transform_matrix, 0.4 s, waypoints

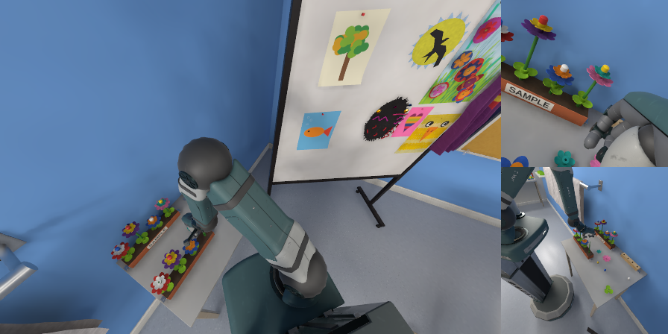R 390 312 188, -6 17 -98, 89 46 2, 14, tips 17 26 106, 18 68 107, 6 43 74. Base. Camera 14 147 962, 64 -21 -74, -32 -95 0
matrix: -0.461 0.885 -0.060 0.390 0.870 0.465 0.166 0.312 0.174 0.025 -0.984 0.188; gripper: 0.014; thumb: 0.017 0.026 0.106; index: 0.018 0.068 0.107; middle: 0.006 0.043 0.074
base: 0.000 0.000 0.000

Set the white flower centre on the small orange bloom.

matrix: -0.229 0.973 -0.021 0.523 0.961 0.230 0.155 0.243 0.155 0.015 -0.988 0.169; thumb: 0.017 0.027 0.106; middle: 0.006 0.044 0.074
